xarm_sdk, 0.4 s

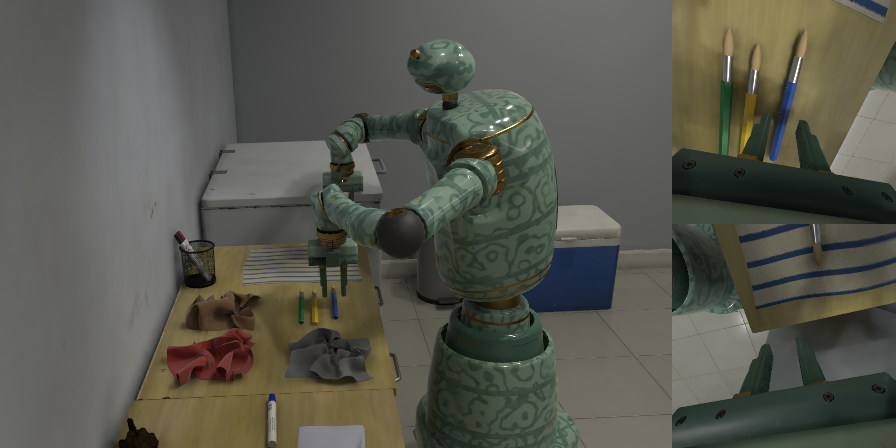R 390 -208 831, 0 -1 -100, 100 -1 0, 30. L 438 213 787, -1 0 -100, -100 1 1, 32. Base. Camera 491 1752 1482, -4 -94 -33, -100 5 -3
right.set_servo_cartesian([390.2, -207.7, 830.8, -179.8, 0.3, 89.5])
right.set_gripper_position(232)
left.set_servo_cartesian([438.3, 212.7, 787.2, 179.6, -0.2, -90.6])
left.set_gripper_position(246)
base.move(0.0, 0.0, 0.0)

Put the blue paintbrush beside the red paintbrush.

right.set_servo_cartesian([390.3, -207.8, 830.7, -179.8, 0.3, 89.5])
left.set_servo_cartesian([439.6, 211.8, 773.7, 179.5, -0.1, -90.6])
